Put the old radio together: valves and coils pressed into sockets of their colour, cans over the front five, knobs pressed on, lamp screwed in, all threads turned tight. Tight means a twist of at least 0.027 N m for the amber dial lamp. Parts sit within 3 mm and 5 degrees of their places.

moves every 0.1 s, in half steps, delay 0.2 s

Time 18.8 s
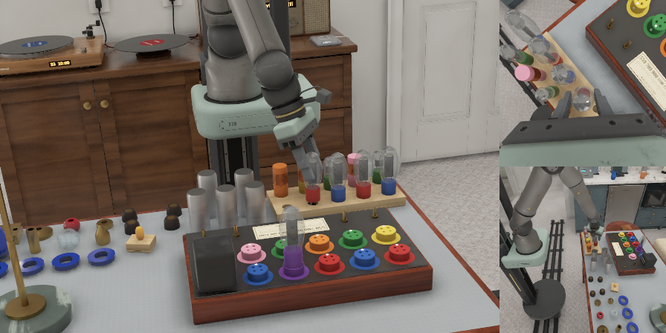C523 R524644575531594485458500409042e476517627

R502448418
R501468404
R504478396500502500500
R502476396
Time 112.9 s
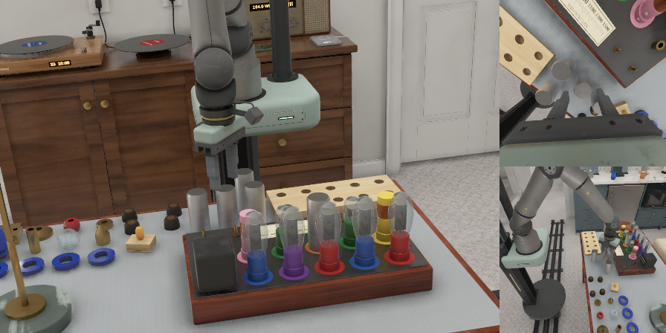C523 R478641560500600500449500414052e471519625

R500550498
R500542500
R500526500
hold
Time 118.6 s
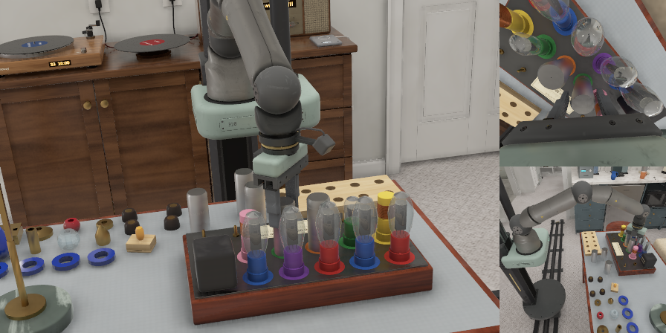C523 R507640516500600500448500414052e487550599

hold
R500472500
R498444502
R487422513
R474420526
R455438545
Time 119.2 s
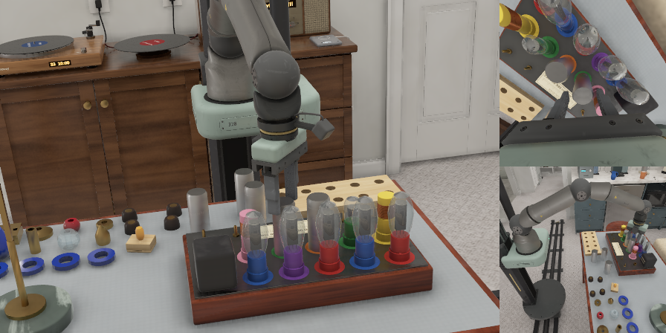C523 R506631516500600500449500414052e487548600

R437468562e454430551
R429496569
R429514571
R431524571
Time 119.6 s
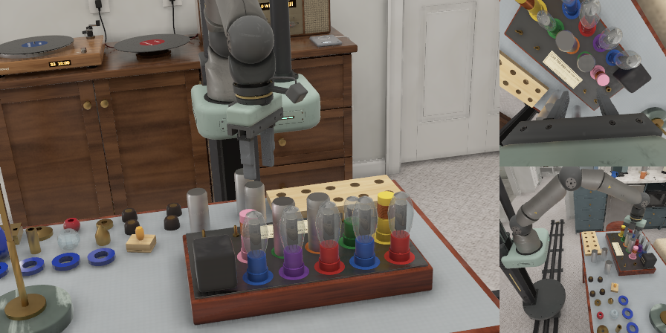C523 R495620527500600499448500414052e480533610

R429524571
R427524569
R429526569
R433536565
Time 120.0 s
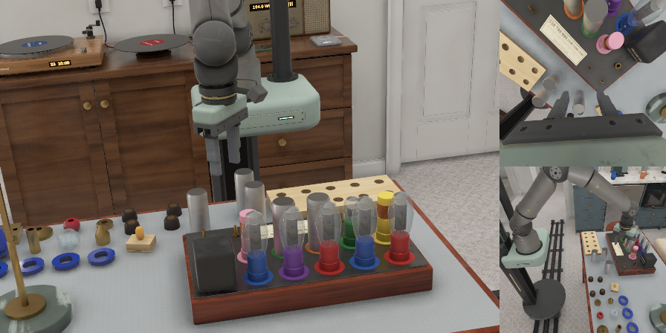C523 R479625543500600499448500414052e472523620

R442546556
R463552535
R483548519
R494534506
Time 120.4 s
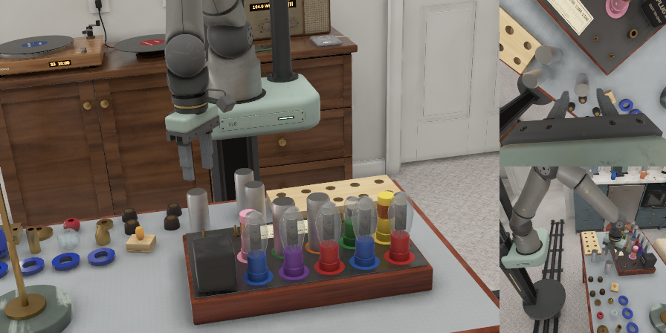C523 R465634556500600500448500414052e465519627

R498518502
R500508500
hold
hold
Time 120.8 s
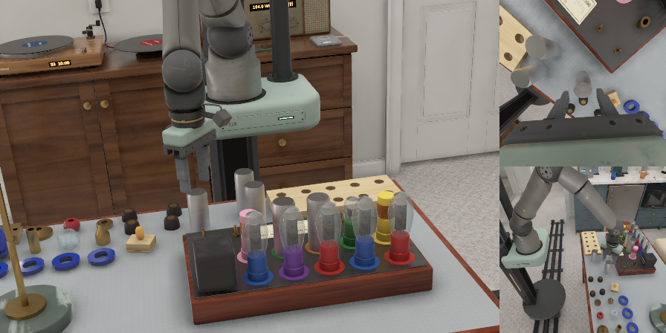C523 R464641558500600500448500414052e464521625

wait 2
R502522498
R502544496
R502550498
R500542500
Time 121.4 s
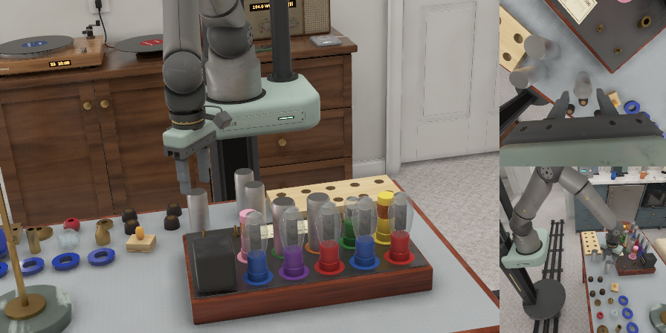C523 R464643557500600500448500414052e464522623

R500526500
hold
hold
R500498500500500500496
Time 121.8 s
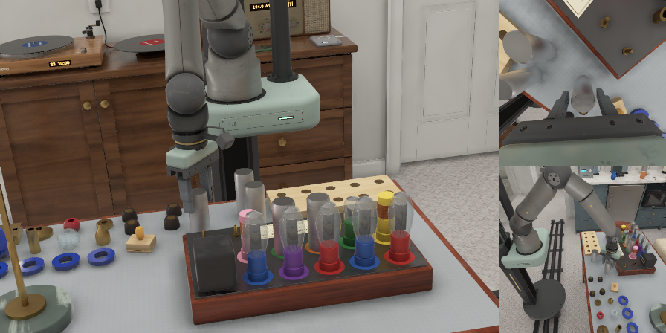C523 R464652557500600500448500414052e463526618

hold
R500500500500500500496
hold
R500500500500500500496
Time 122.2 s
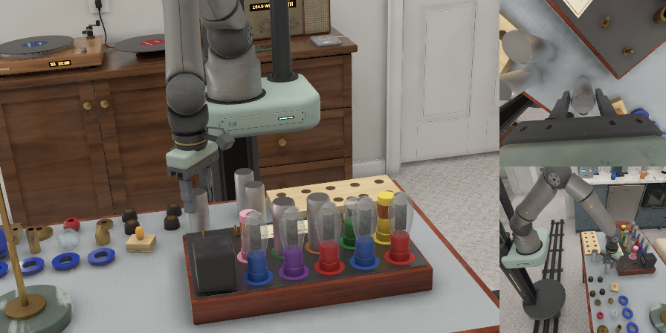C523 R464651557500600500448500414048e463526619

hold
R500500500500500500496
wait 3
R502474498
R505448492
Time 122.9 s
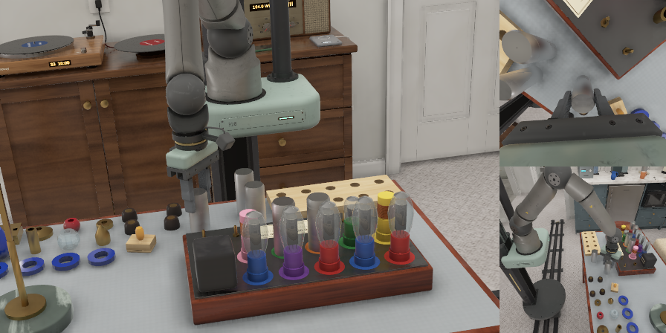C523 R464652557500600500449500414042e463526618

R514430479
R523426462
R534428446
R539436437
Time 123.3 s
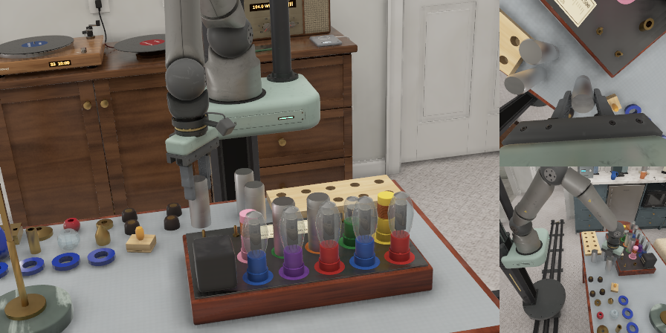C523 R466642555500600500448500414042e465523622

R541442433
R541442433
R541442433
R541442433
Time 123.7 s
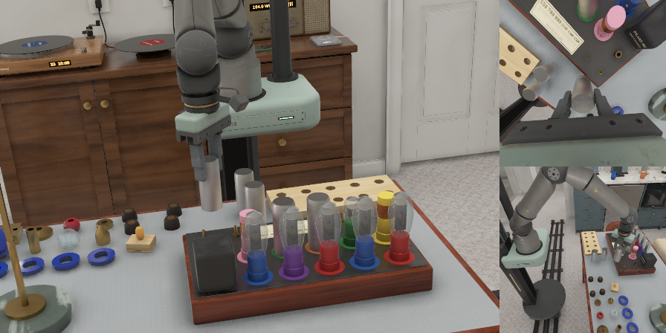C523 R474627542500600500449500414042e469524620

R541444433
R543444433
R543456431
R539474435
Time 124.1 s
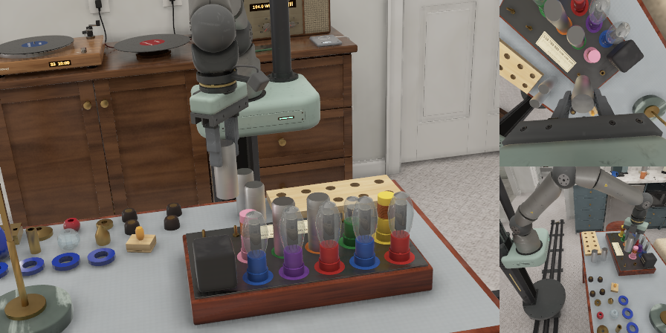C523 R483614527500600500449500414042e474530613

R525504456
R512528479
R502528494
R500518498
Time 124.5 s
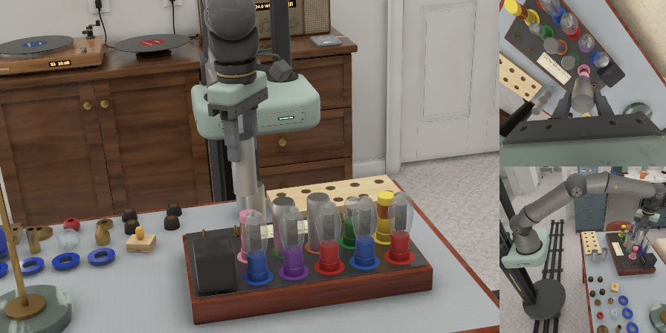C523 R491609514500600501449501414042e480542603

R500508500
hold
hold
hold
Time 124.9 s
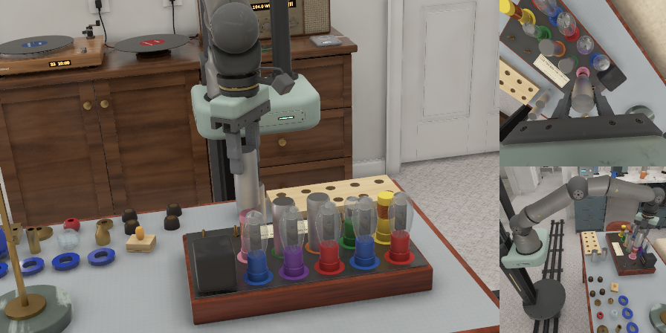C523 R492613513500600500449500414042e480544602

hold
R500522500
R500544500
R498558500
R498560500
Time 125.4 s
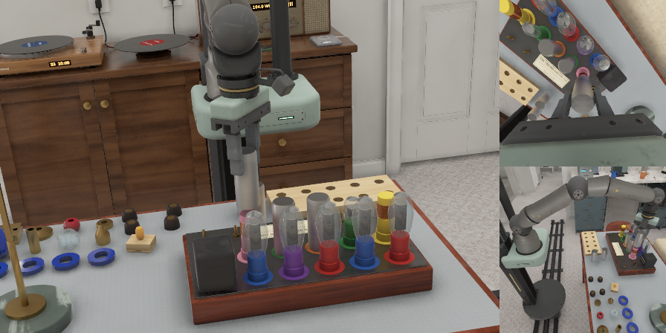C523 R492615513500600500449500414042e480544602

R500560500
R500560500
R500548500
R500538500
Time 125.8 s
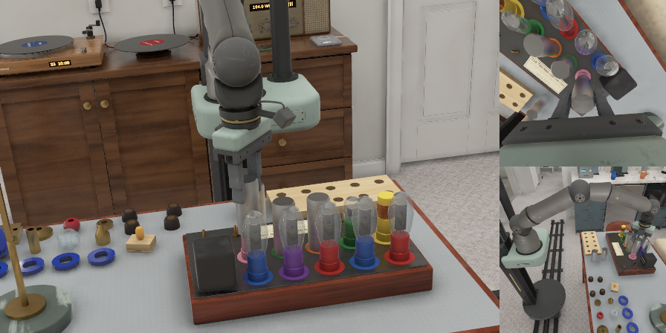C523 R491628513500600500449500414042e479548600

R500532500
R500526500
R500514500
R500504500
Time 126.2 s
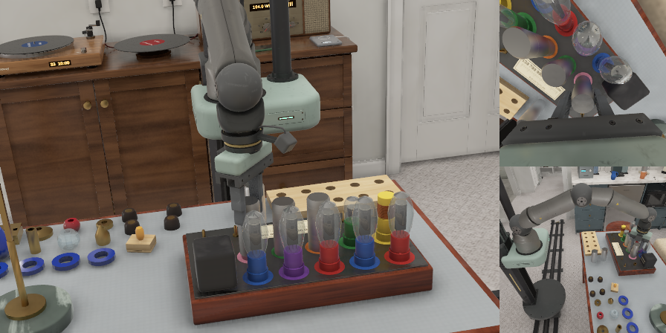C523 R491638513500600500449500414042e479551598

hold
hold
R500502500500500500510
hold
hold
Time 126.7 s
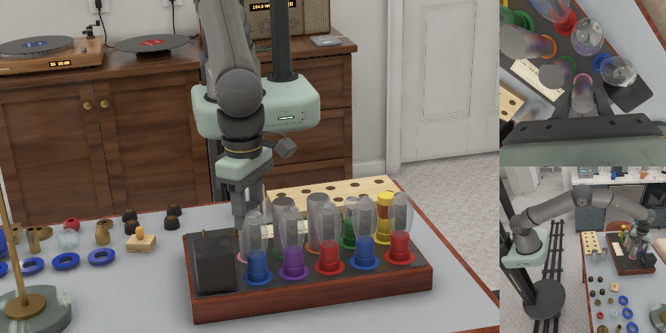C523 R491639513500600500449500414042e479552598

R500500500
hold
hold
R500476500
R500448500
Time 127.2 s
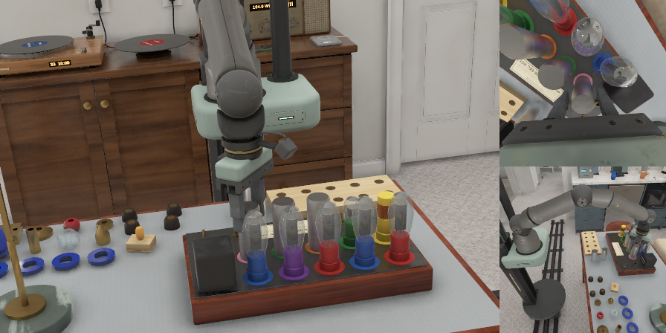C523 R491639513500600500449500414052e479552598

R501424508
R501414518
R501424542
R501446566500500498500
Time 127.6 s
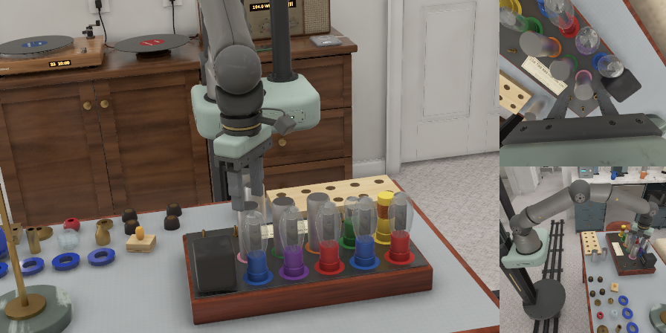C523 R492627515500600500449500414052e479547600

R504478583498500496500
R503508590496500496500
R503526592498500496500
R503534590498500496500
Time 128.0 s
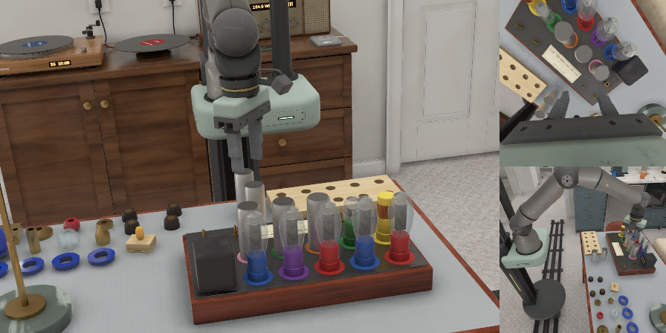C523 R492618530502600498449500414052e477530612

R503538590498500496500
R503538588498500496500
R502548578498500496500
R501558564500500496500
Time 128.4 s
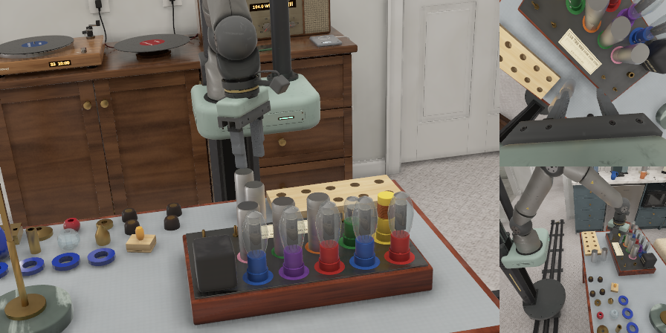C523 R493626550505600496449499414052e475519625

R501554540
R503544518
R502530504
R500518500
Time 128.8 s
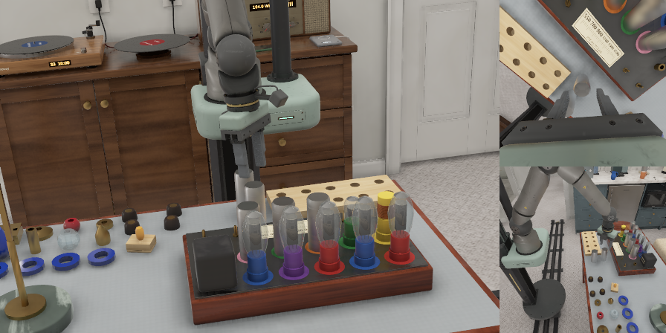C523 R493637561507600496449500414052e474516629

hold
R500502500
hold
hold
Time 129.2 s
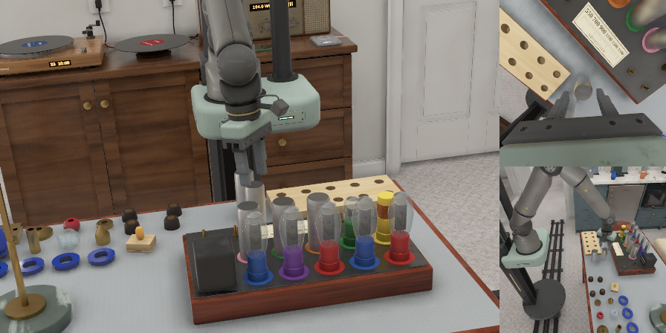C523 R493641562507600496449500414052e474518626

hold
R500516500
R500532500
R500540500
R500540500
R500532498
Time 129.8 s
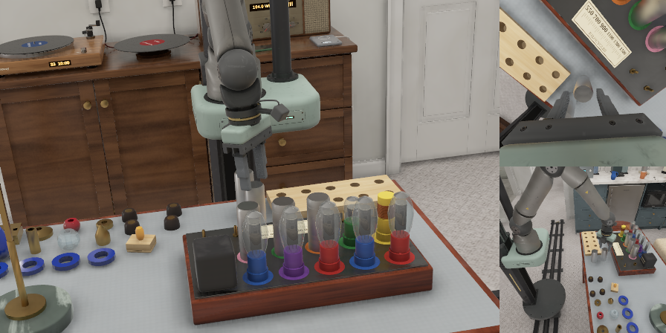C523 R493644562507600496448500414052e474519624

R500522500
R500510500498500500500
hold
hold
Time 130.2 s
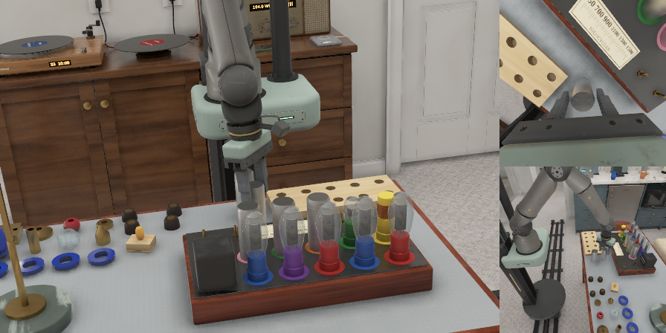C523 R493651562507600496449500414052e475523620

R500500500500500500496
hold
R500500500500500500496
hold
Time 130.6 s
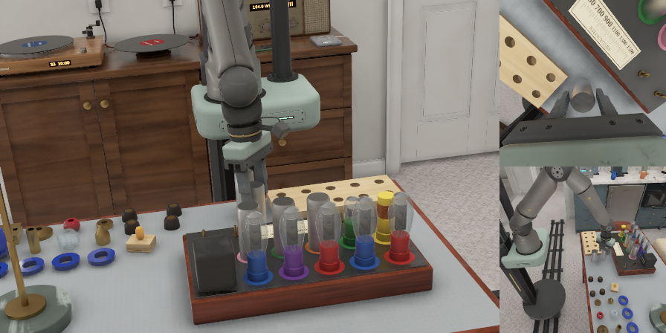C523 R493651562507600495449500414048e475523620

R500500500500500500496
hold
R500500500500500500496
hold
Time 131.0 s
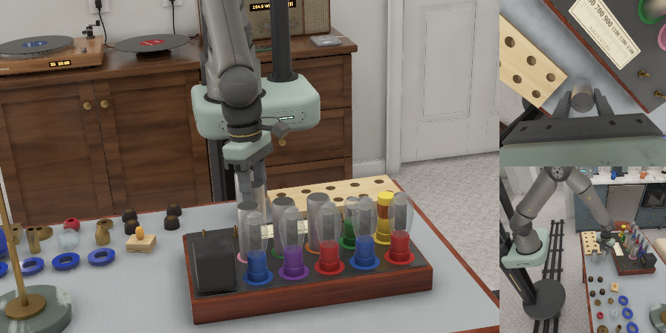C523 R493651562507600495449500414042e475523620

R500500500500500500496
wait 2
R502472498
R509444493
R526426478
R543424461
R556430448
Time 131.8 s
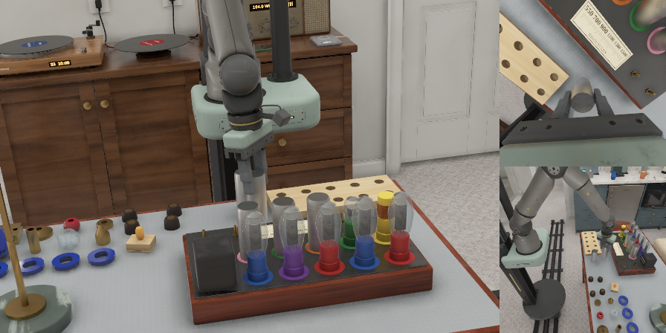C523 R495643560507600495448500414042e475520623

R560438442
R565444439
R567446439
R567444439
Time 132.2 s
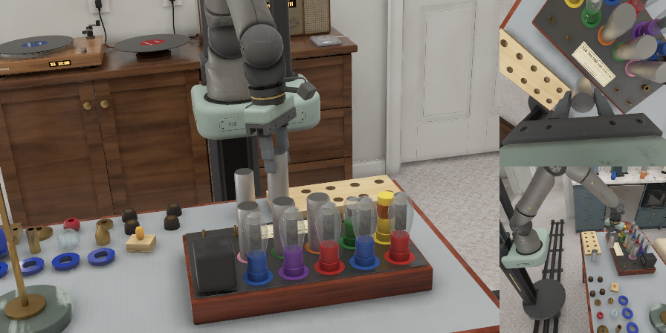C523 R507628549507600496449500414042e480519624

R565444441
R565444441
R565446439
R567452437
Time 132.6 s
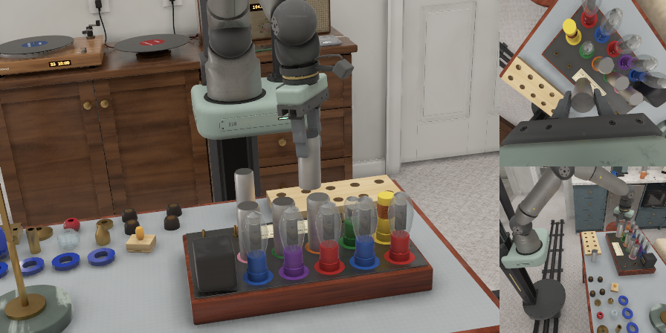C523 R522616535507600496449500414042e487525618

R563466440
R545500457
R524530478
R509532491
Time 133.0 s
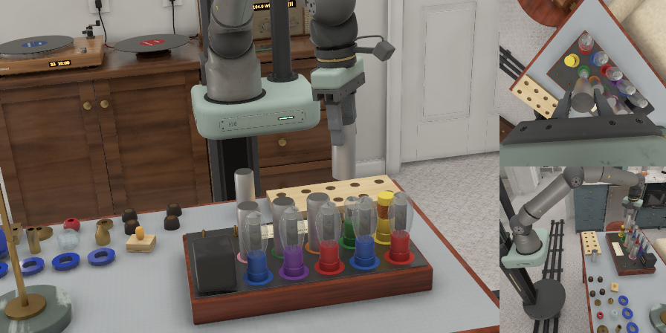C523 R536607523507600496449500414042e496536609

R502518496
R500508500
hold
hold
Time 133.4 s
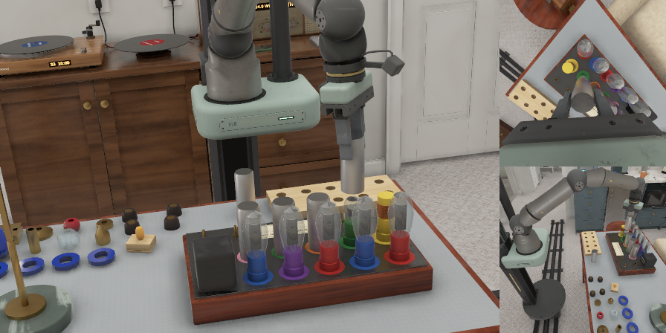C523 R537613521507600495449500414042e499541606

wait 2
R500522500
R500544500
R500558498
R500560500
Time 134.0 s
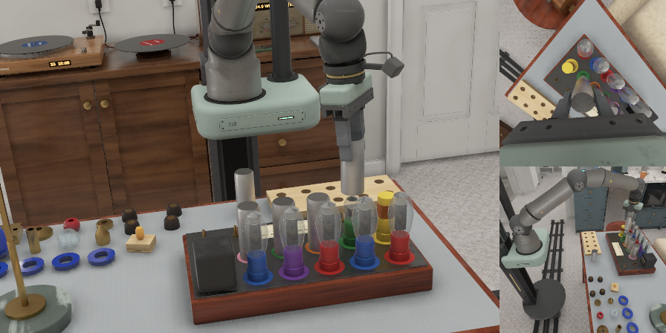C523 R537615521507600495449500414042e499542606

R500562500
R500558500
R500548500
R500538500
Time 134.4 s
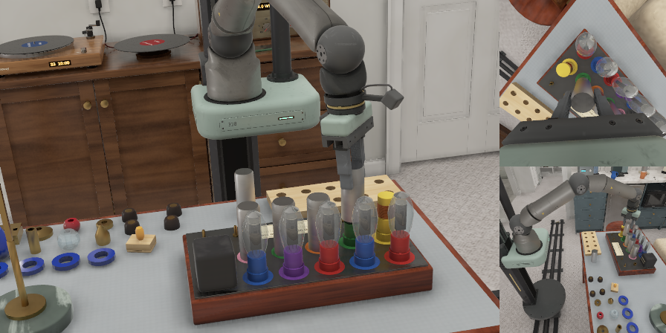C523 R537628521507600495449500414042e499545603

R500532500
R500526500
R500516500
hold
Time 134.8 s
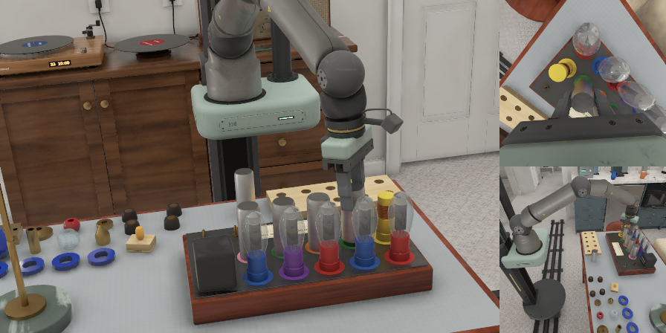C523 R537637521507600495449500414042e499549602

hold
R500502500500500500510
hold
R500502500
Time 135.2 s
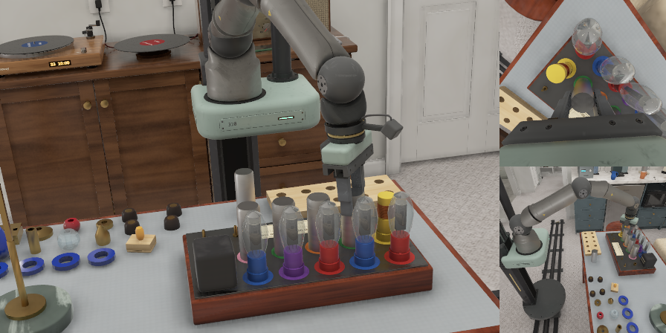C523 R537639521508600495449500414042e499550601

hold
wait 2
R500470500
R496440504
R482424521
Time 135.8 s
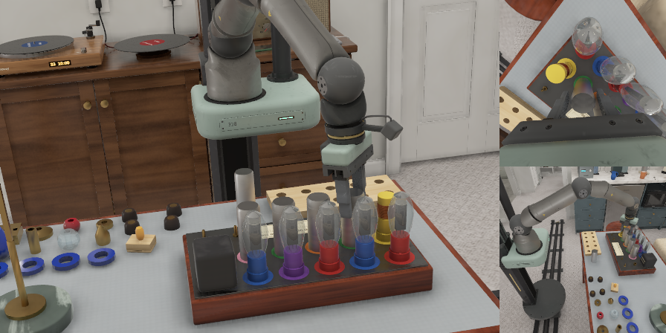C523 R537639521507600495449500414052e499550601

R465426542
R449448562500500498500
R436478575498500496500
R432498579498500496500
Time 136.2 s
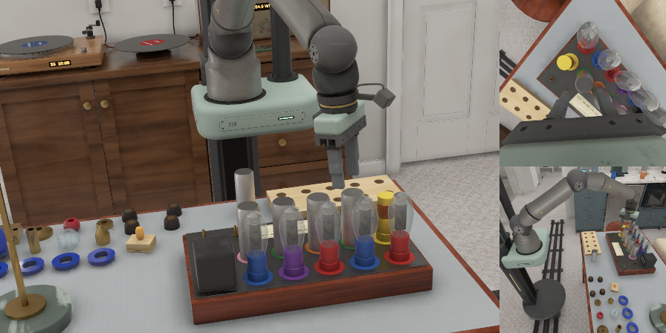C523 R533625525507600495449500414052e496538607

R430504581
R430506583500500498500
R430508583498500496500
R430508581
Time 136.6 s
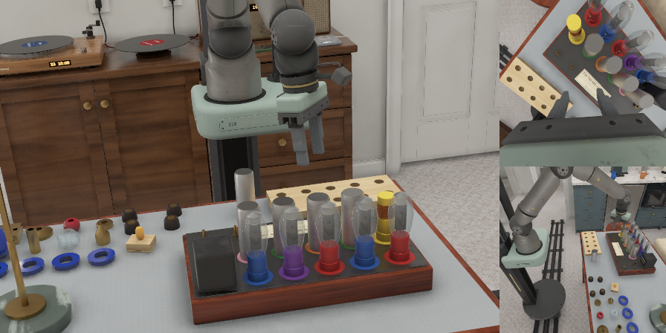C523 R519622542510599493449500414052e485522621

R430508581500500498500
R432508581500500496500
R432512581498500496500
R439532572
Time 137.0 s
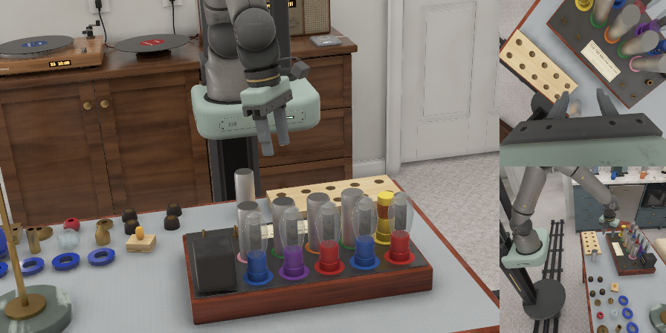C523 R503624560512599492448499414052e477512635

R449554560
R467562536
R485556517500500498500
R496540506
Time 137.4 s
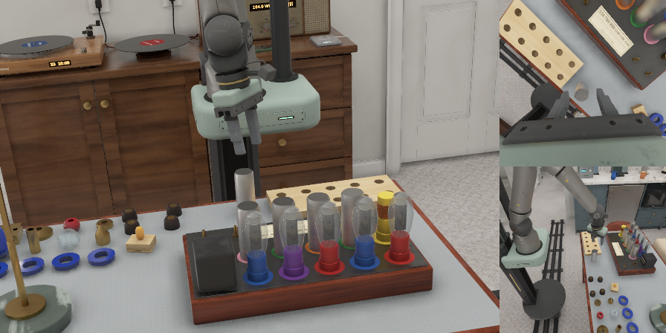C523 R490631576514599491448499414052e471508643

R500522502
R500508500
hold
R500500500
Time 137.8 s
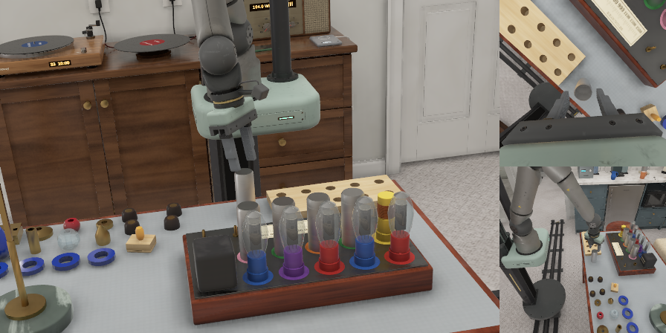C523 R488640579515598491448500414052e469511638

hold
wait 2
R500516500
R500532500
R500542498
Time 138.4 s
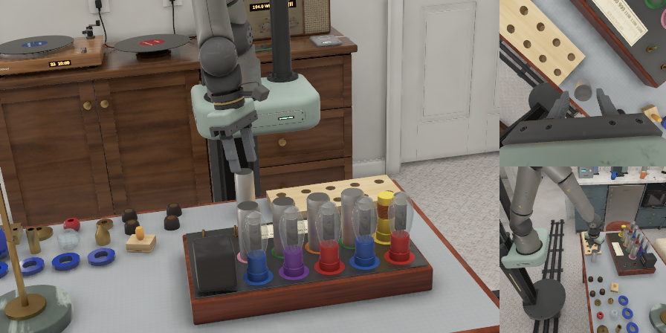C523 R488640579515598491448500414052e469511638

R500542500
R500532500
R502522500
hold
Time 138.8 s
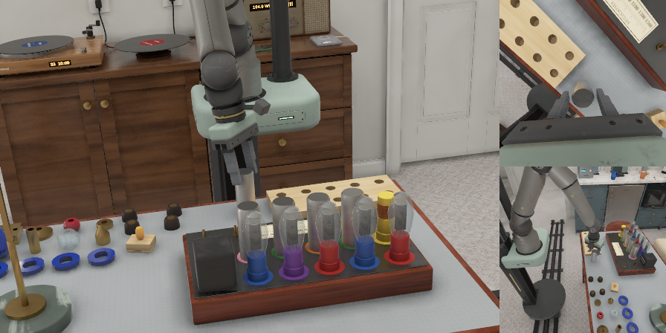C523 R488649579515598491449500414052e468515632

hold
hold
R500500500500500500496
hold
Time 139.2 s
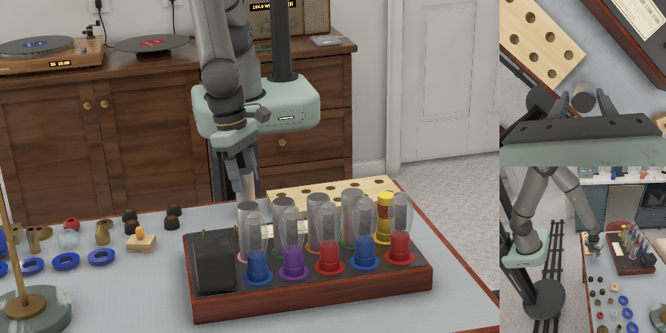C523 R488651579515598491448500414052e468516629

R500500500500500500496
R500500500500500500496
R500500500500500500496
R500500500500500500496
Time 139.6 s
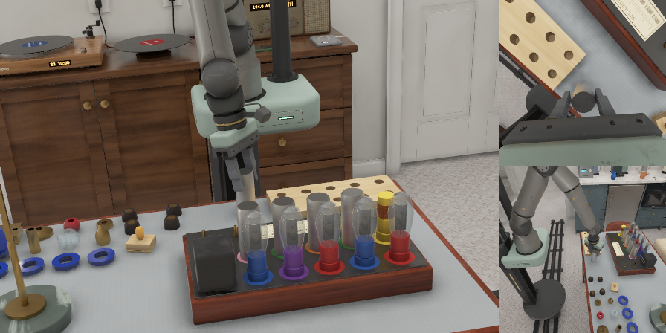C523 R488651579515598491448500414046e468516629

R500500500500500500496
hold
R500500500500500500496
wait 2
R502474496500500500505
R509446491
R528432476
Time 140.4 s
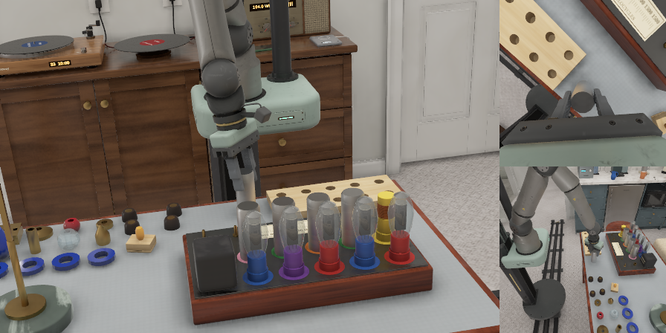C523 R488651579515598491449500414042e468516629

R549432460
R564440447
R571452441
R573458437
